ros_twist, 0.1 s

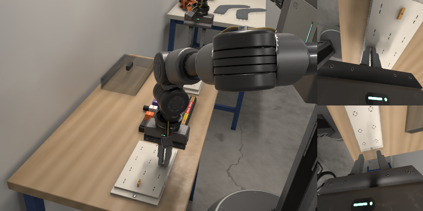R 384 -338 152, 0 0 -100, 96 -27 0, 38. L 505 257 30, 0 0 -100, 96 -27 0, 6. Camera 551 938 639, -2 -85 -53, -100 -1 7

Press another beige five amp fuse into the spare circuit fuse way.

right_twist: {linear: {x: 0.000, y: 0.000, z: 0.000}, angular: {x: 0.00, y: 0.00, z: 0.00}}
right_gripper: {position: 0.038}
left_twist: {linear: {x: 0.000, y: 0.000, z: 0.000}, angular: {x: 0.00, y: 0.00, z: 0.00}}
left_gripper: {position: 0.000}
